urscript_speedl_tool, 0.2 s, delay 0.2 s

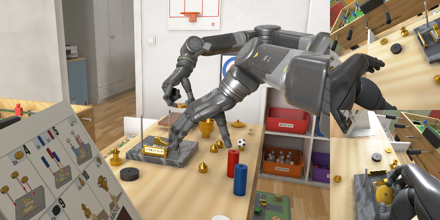R 53 234 935, 19 94 -28, -83 0 -56, 22, tips 17 21 107, 17 72 108, 6 44 64, -10 43 57, -22 41 52. L 86 246 653, 2 99 14, 99 0 -13, 96, tips 15 12 123, 21 -106 124, 4 -106 125, -13 -107 122, -28 -104 102. Base. Camera 1125, 0 25 97, 100 0 0

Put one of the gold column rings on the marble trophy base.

speedl(in_tool([-0.056, 0.206, -0.042, 0.05, -0.01, -0.21]), a=5) # right
rq_move(238) # right
set_thumb([0.000, 0.000, 0.000]) # right
set_index([0.000, 0.000, 0.000]) # right
set_middle([0.000, 0.000, 0.000]) # right
set_ring([0.000, 0.000, 0.000]) # right
set_little([0.000, 0.000, 0.000]) # right
speedl(in_tool([0.000, 0.000, 0.000, 0.00, 0.00, 0.00]), a=5) # left
rq_move(0) # left
set_thumb([0.000, 0.000, 0.000]) # left
set_index([0.000, 0.000, 0.000]) # left
set_middle([0.000, 0.000, 0.000]) # left
set_ring([0.000, 0.000, 0.000]) # left
set_little([0.000, 0.000, 0.000]) # left
set_base([0.000, 0.000, 0.00])
